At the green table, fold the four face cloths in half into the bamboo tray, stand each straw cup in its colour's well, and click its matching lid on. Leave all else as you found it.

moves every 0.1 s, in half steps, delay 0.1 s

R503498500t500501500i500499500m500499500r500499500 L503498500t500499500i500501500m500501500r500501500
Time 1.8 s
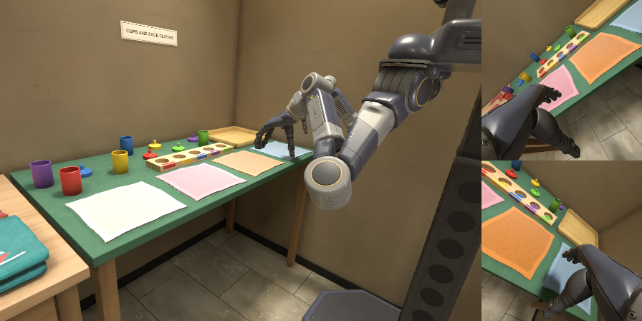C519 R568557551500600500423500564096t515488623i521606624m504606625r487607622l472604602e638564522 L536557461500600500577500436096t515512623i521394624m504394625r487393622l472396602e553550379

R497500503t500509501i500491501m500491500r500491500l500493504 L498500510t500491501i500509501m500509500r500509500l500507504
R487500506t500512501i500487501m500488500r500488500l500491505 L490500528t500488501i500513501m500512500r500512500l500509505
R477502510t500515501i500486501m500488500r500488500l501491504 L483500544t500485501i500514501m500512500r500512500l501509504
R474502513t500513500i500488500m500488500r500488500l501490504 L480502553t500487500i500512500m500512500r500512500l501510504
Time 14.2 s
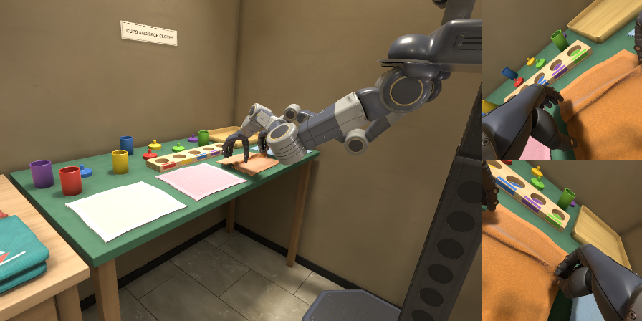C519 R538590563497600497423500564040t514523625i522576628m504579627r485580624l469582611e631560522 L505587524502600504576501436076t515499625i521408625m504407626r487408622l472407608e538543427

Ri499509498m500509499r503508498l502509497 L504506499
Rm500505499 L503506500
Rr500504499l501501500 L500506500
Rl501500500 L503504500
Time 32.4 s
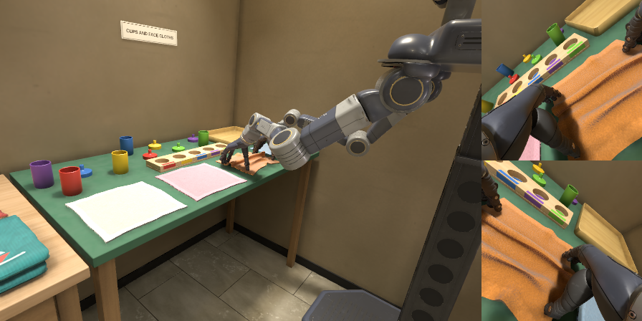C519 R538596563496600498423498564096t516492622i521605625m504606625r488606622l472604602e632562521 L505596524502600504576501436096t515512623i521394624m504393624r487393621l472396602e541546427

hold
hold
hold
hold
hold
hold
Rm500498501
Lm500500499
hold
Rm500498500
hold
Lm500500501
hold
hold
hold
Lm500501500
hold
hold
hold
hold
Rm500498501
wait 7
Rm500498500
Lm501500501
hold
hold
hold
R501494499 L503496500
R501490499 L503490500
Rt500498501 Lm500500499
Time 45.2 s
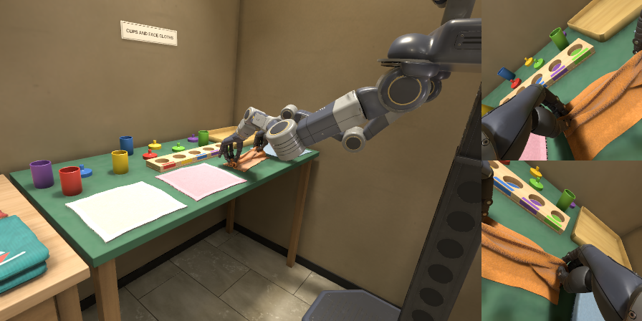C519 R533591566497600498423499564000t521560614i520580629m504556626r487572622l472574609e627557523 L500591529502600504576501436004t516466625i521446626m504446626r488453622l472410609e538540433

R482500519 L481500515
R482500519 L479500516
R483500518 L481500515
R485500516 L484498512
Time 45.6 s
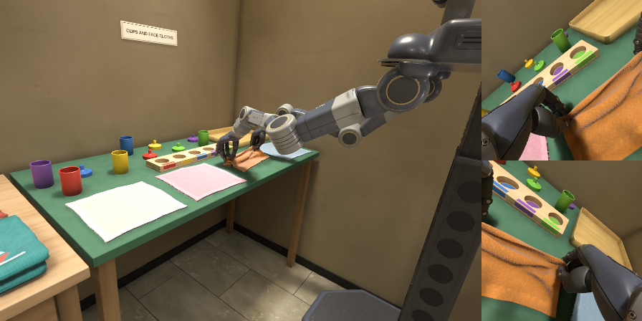C519 R529591570497600497423499564000t521560614i520580629m504556626r487572622l472574609e624553525 L496591532502600504576501436004t516466625i521446626m504446626r488453622l472410609e538538437

R487498512 L487498512
R494498505
R501498501
L500498497
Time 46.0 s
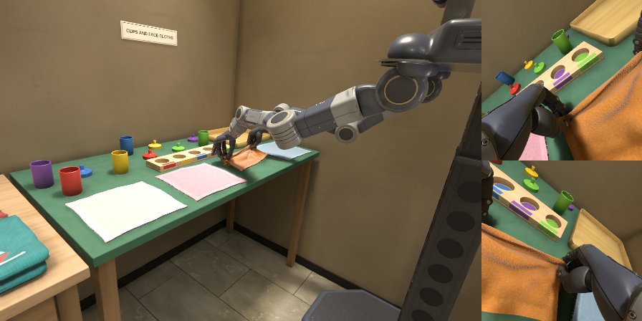C519 R526591573496600497423499564000t521560614i520580629m504556626r487572622l472574609e621550527 L492591535502600504576501436004t516466625i521446626m504446626r488453622l472410609e539536442

hold
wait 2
Rt498509494
Rt497497501i500497499m500495497r500502500l500502500 Lt499503500i500495501m500495500r499492501l500501500
Rt494474508i500499498m500511499r500505500l500505500 Lt499513500i500483501m500484500r498480502l500504501
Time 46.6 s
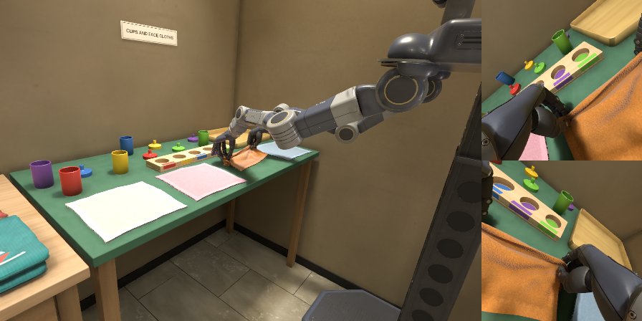C519 R526591573496600498423499564000t521559614i520580629m504556626r487572622l472574609e621550527 L492591535502600504576501436005t516466625i521446626m504445626r488453622l472410609e539536441

Rt494459510i501500497m500522500r500507500l501507500 Lt499519499i500479500m500479500r498474501l500507500
R501498499t494455509i501501497m500522500 Lt500516499i500483499m500485499r500474500
Rt497472503m500514500r500503500 Li500489498m500489499r501486499l501503499
Rt499490501m500505500l500501500 Li500494499r501493499l501500499
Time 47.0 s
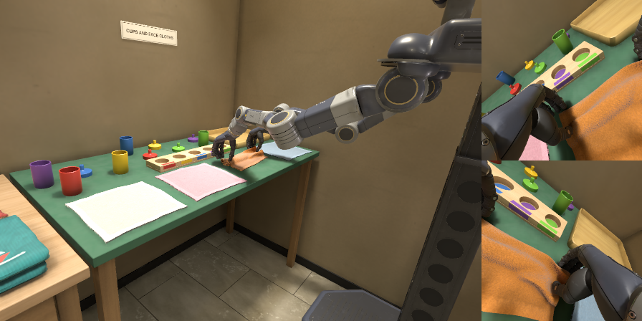C519 R527591573496600498423499564045t515518624i521579625m504577625r487579622l473581609e621550527 L492591535502600504577501436043t515484624i521425626m504425625r486424623l472418610e539536441

Rt500499500m500501500 Lr501498499
hold
hold
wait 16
R501480499 L503480497
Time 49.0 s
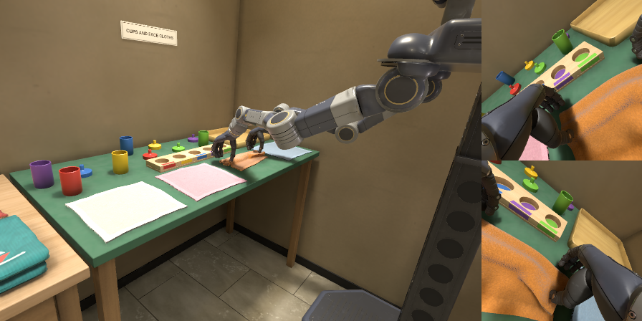C519 R526591573496600498423499564051t515514625i521579625m504580625r487580622l473582609e621550527 L492591535502600504576501436050t515485624i521421625m504420625r487420622l473418609e539536441

R503462497 L504464496
R504452496 L506458495
R507454496e498490513 L510460493
R509470495 L515474489
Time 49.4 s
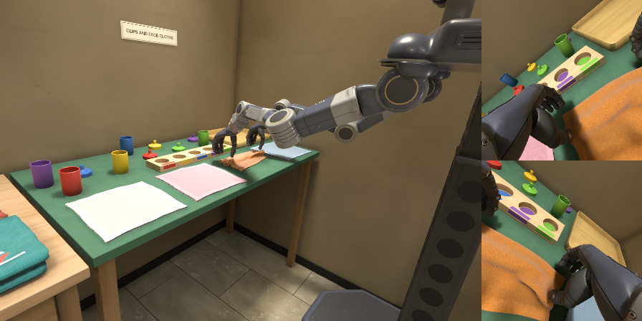C519 R527585572496600498423499564051t515514625i521579625m504580625r487580622l473582609e620549527 L493585535502600504576501436050t515485624i521421625m504420625r487420622l473418609e538535440

R512488492 L519490485e494502484
R518500487 L528500477501500501500e494512473
R522504483501500501500 L537504469
R525510480503500503500 L544508466501500501500
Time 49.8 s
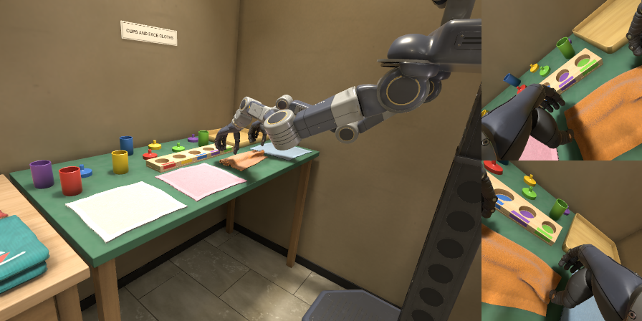C519 R530581570496600498423498564051t515514625i521579625m504580625r487580622l473582609e624552527 L498582531501600505577502436050t515485624i521421625m504420625r487420622l473418609e536537433

R527512479503500503500 L547514466503500503500
R526514482503500503500 L543516467
R522514486 L537516472500500503500
R513510491501500501500 L521510484
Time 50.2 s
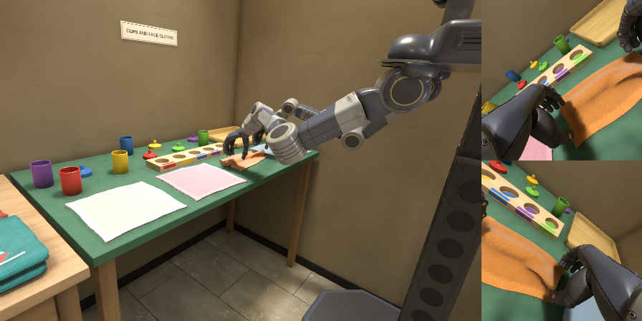C519 R535584566494600500423495564051t515514625i521579625m504580625r487580622l473582609e629559524 L507585523499600507577505436050t515485624i521421625m504420625r487420622l473418609e539545424

L509504495500500500500
hold
hold
R500500503507500510500 L503500500t500503500i500498500m500498500r500498500l500497500
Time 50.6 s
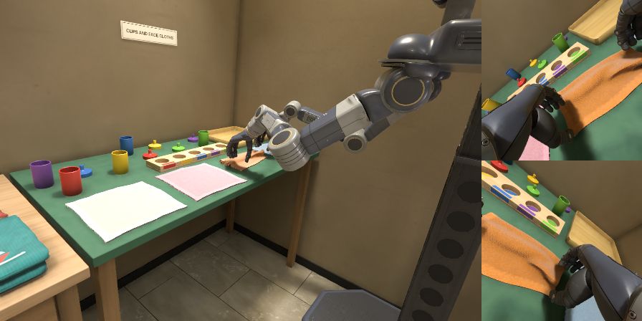C519 R536585566493600500423495564051t515514625i521579625m504580625r487580622l473582609e630559523 L509586522499600506577505436050t515485624i521421625m504420625r487420622l473418609e539546424

R498502507515500519500 L503504500
R498506507520500522500 L504508502
R498508507521500524500 L506510500501500501500e499498501
R500512506517500522500 L506512500
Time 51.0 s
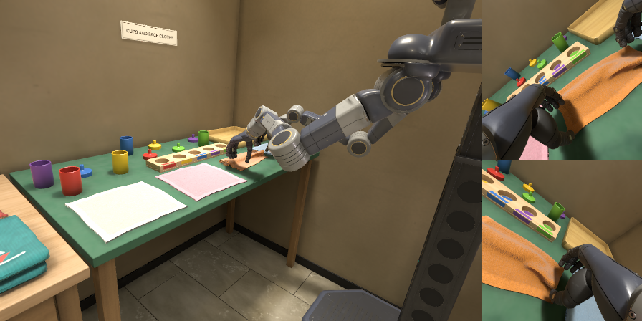C519 R535586567482598510425480563051t515514625i521579625m504580625r487580622l473582609e635563520 L509587523499600506577505436054t515488624i521419625m504419625r487418622l473415609e540546424

R500516503511500515500 L503512500
R500520500505500506500 L504516502
R501520499 L503516500
R504518499 L503514500
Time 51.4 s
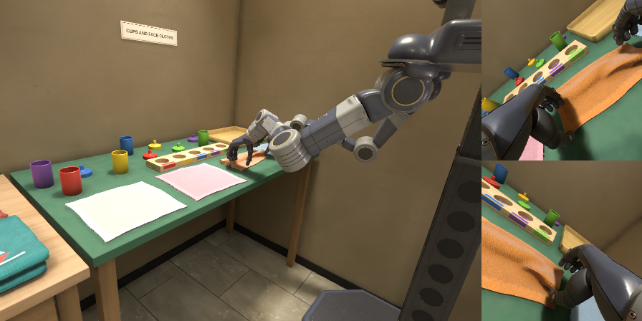C519 R534590568471594518428466560051t515514625i521579625m504580625r487580622l473582609e640567517 L509591523498600507577506436054t515488624i521419625m504419625r487418622l473415609e540547424

R504516499 L503510500
R501510499 L501504499
R501502499
hold
